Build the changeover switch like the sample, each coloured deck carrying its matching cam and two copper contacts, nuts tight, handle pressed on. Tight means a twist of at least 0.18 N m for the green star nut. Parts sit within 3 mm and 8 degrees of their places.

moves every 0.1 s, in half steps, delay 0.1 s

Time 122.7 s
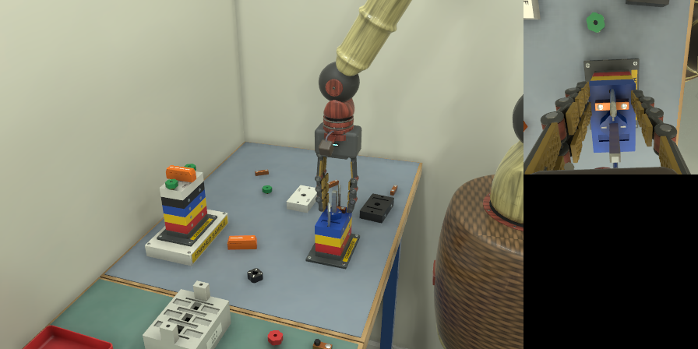C527 R535649505500600500593500463049e593494484

R504496500
hold
hold
hold
R502476501
R502454501500500500503
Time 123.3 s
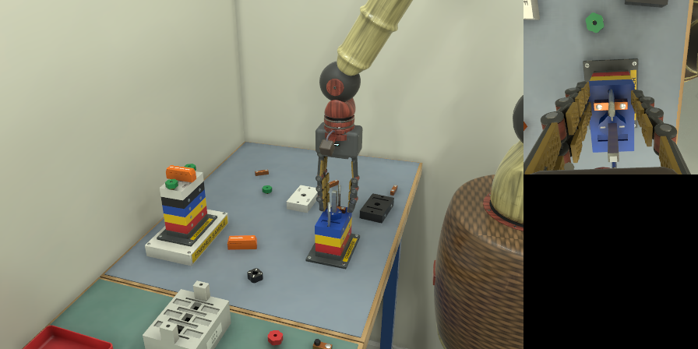C527 R535649505500600500593500463049e593494484

R502430504
R505420508
R505426529498498499500
R504444553498492499500
R507472585498482499500
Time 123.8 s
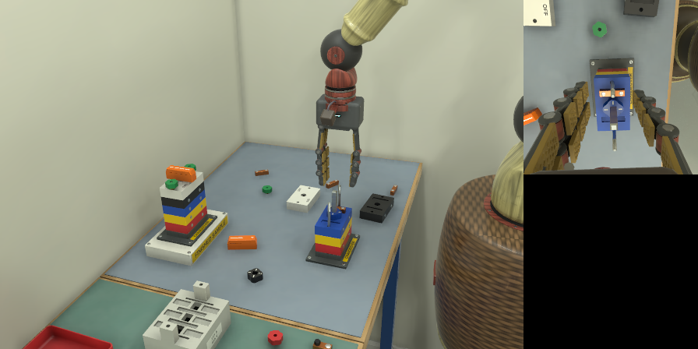C527 R536632509500600500593500463052e603489481

R508490610500468500500
R511510624500456500500
R510522625503446499500
R511536624503440499500
R510542621503436499500
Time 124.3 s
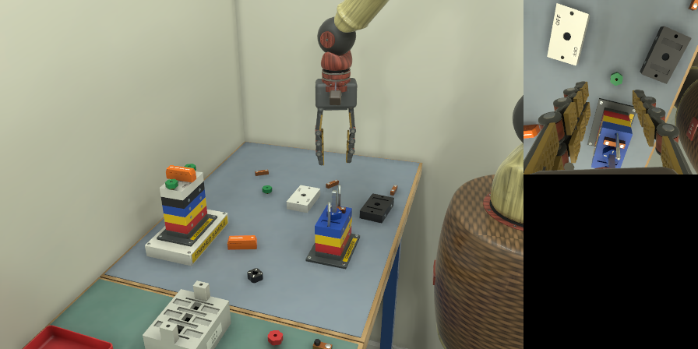C527 R537634539500600498600500502052e597492494

R511550616502436501500
R510556614503438502500
R509564608503444502500
R507570600504452500500
R507572578503464499500
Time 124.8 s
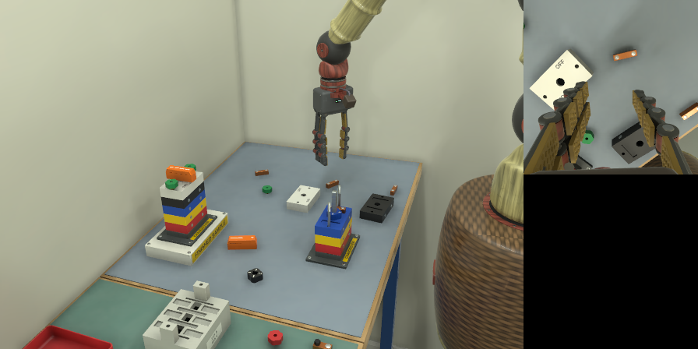C527 R538647565500600498589501546052e590501511

R505568555503476499500
R505554529
R503538509
R501518498
R500506496
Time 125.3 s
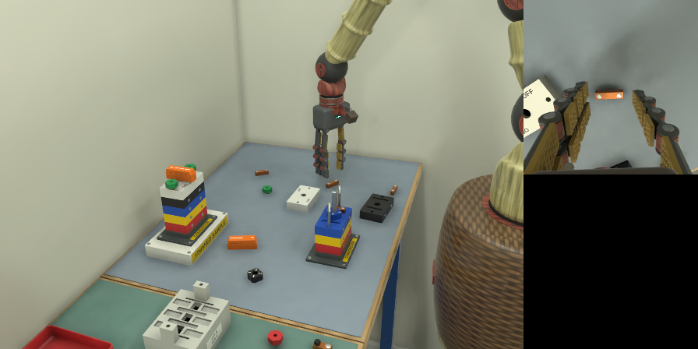C527 R539662575500600499581501558052e584512524

hold
R501498498
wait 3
R500496496
R499496494
hold
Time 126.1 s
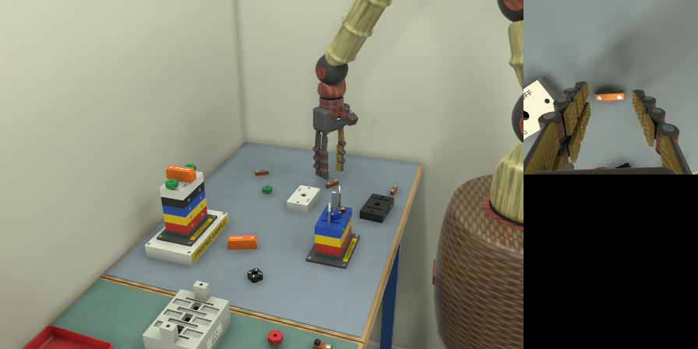C527 R539662575500600499581500558052e583512524

hold
hold
R502510497
R503522495
R503528495
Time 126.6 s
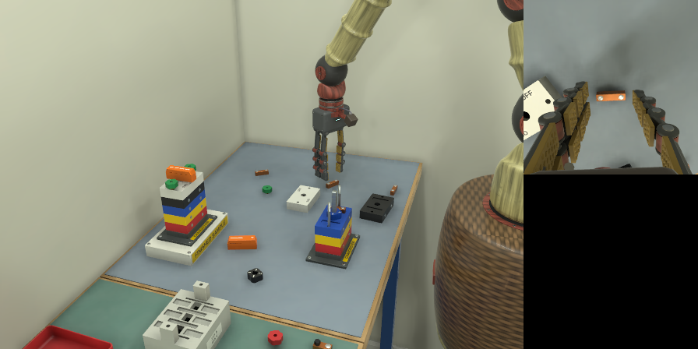C527 R539665575500600499581500558052e582514525

R499522497502500501483
R499516497
R502512497
hold
hold
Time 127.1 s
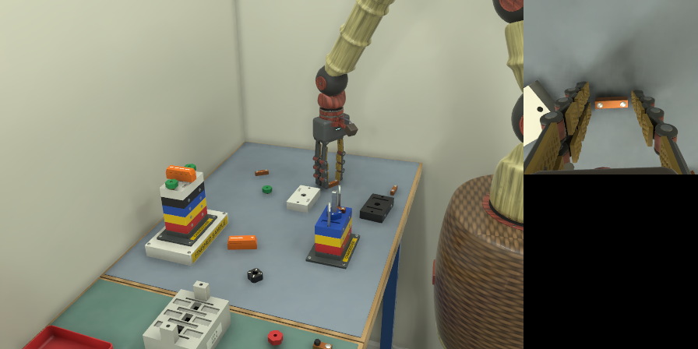C527 R539669574500600500581500558043e581516526

hold
hold
R500474496500502500490
R499446490500504500490
R496414469500512500490
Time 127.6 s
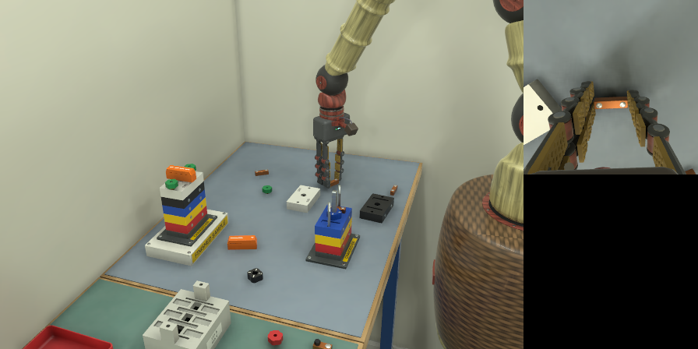C527 R539665574500600500582500557039e583513524

R496400443500522500500
R494396417500534500500
R491402399498540499500
R490412386497546498500
R489420381498550499500
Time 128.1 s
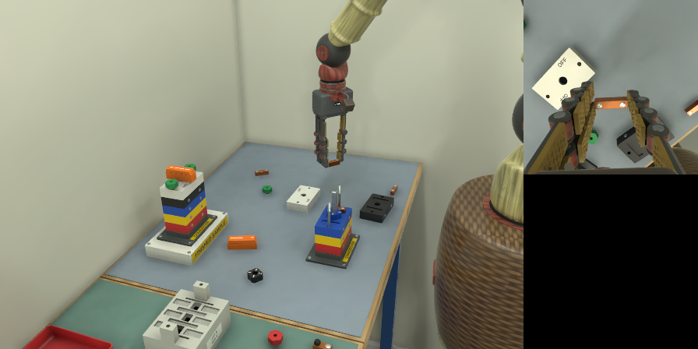C527 R537642554500600501595500532038e592497504

R488430375497554501500
R488436371497554501500
R489444366496552500500
R487450365496550500500
R486462363497548501500
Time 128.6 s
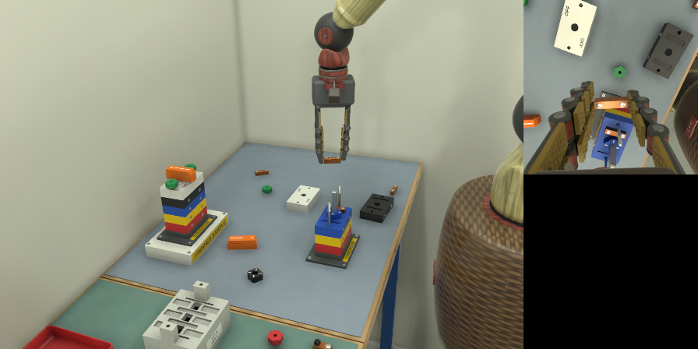C527 R534627522500600501599500488038e603488484

R486476363497542501500
R490498375497532501500
R491520396496524500500
R494550432496514500500
R497570465
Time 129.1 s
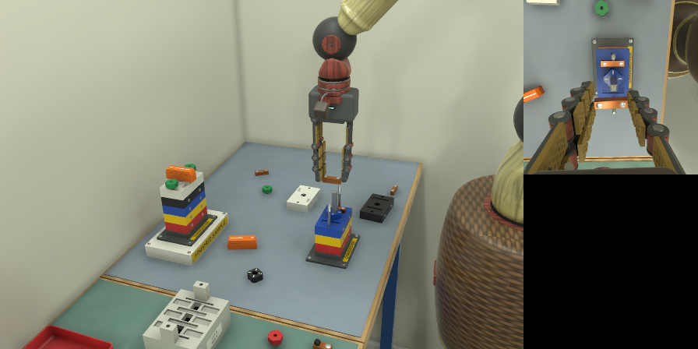C527 R531627496500600501593500463038e607487477

R500580488497502501500
R504574498
R504556500
R504536500
R503516499
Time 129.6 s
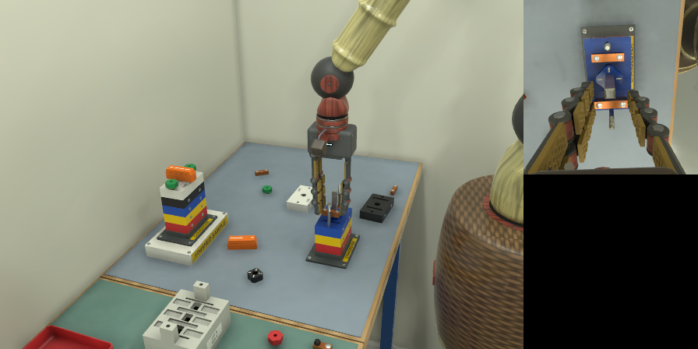C527 R531645493500600499592499462038e594493479

R502504501
hold
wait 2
R503498502
R504498505
hold
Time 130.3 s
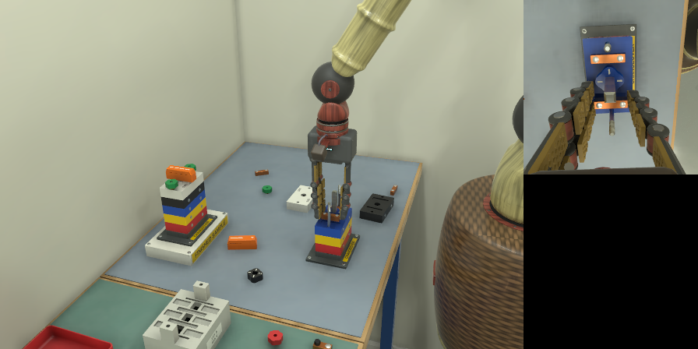C527 R531646493500600500593500462038e593493479

hold
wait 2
R502500501
R502504501
R502506501
R502506501
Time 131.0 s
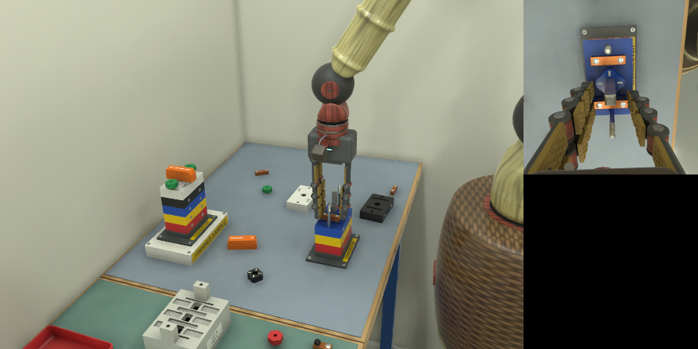C527 R531647493500600500592500462038e592494480

R502506501
R503506499
hold
hold
R503498502
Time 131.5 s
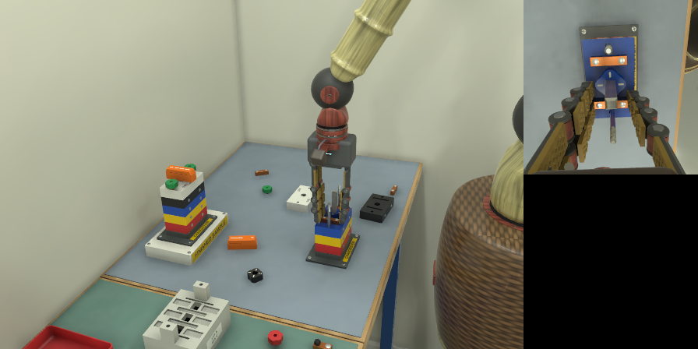C527 R530648493500600500592500462038e591494480

hold
hold
R503498502500500500510
hold
hold
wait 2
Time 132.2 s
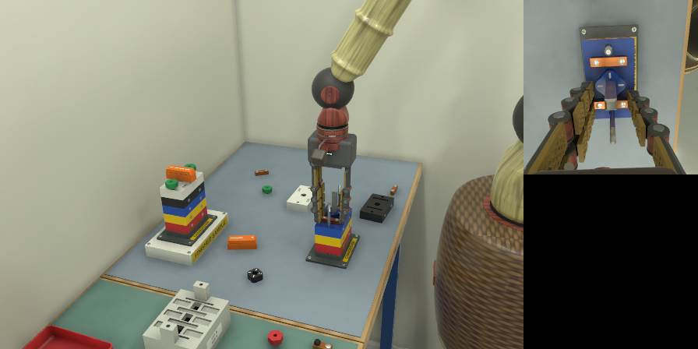C527 R531649493500600500593500462040e591495480

hold
hold
hold
R503474499
R503450502500500500521
R504420505
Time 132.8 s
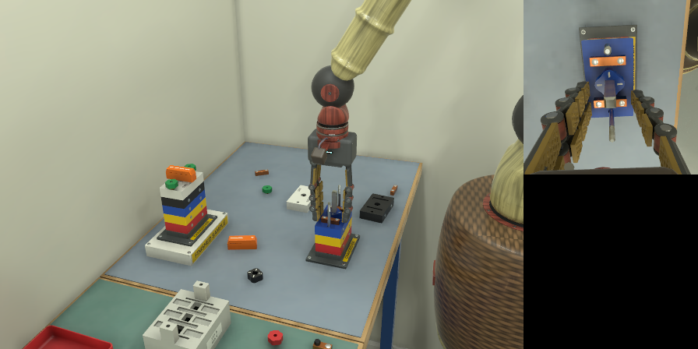C527 R530646493500600500593500462049e592494480

R511408512
R527410532500502500500
R545426555
R564452582500504500500
R576474599500506500500
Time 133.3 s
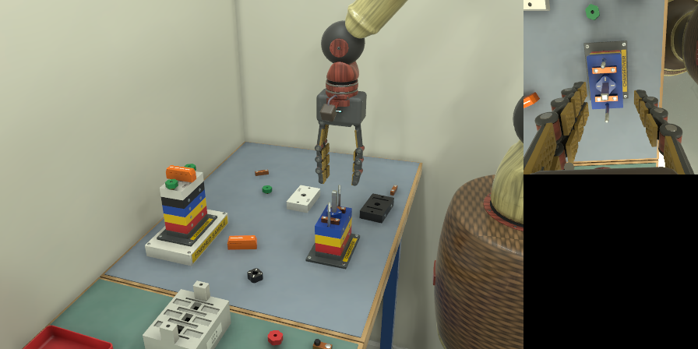C527 R536627501499600500592500461060e609487477

R584504606501508498500
R582526605501508498500
R577552598501508498500
R572572592502508497500
R563594576502506497500
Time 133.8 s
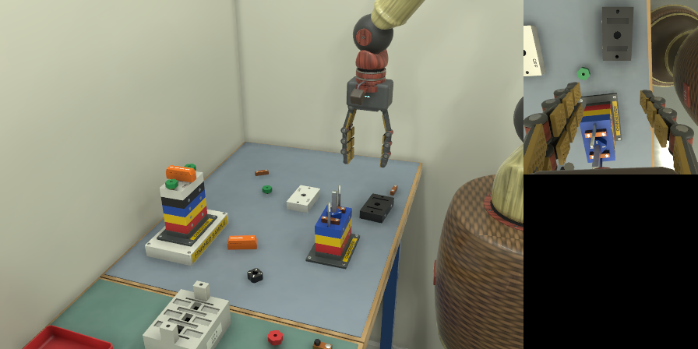C527 R555632526499600498589500455070e614487481

R549606560504506498500
R534606539503504499500
R521594523
R511570509
R506548502
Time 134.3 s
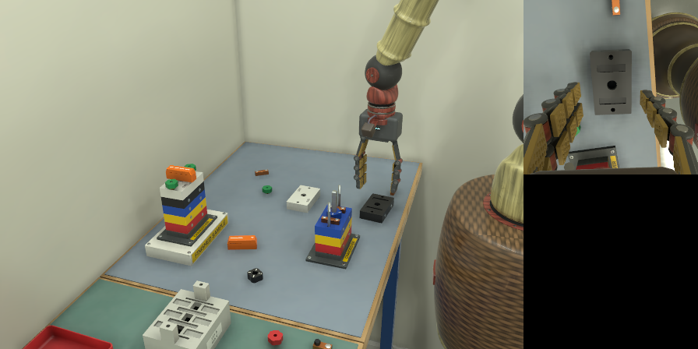C527 R564658537500600498588499452069e600497501

R504522498
hold
hold
hold
hold
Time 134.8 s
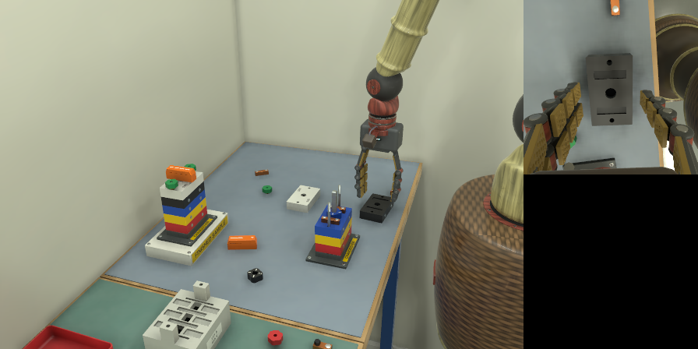C527 R564661537500600499588500452070e599499502

hold
hold
R501498498
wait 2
R502512497
R500526496
R500532496500502500500
R501526498500502500483
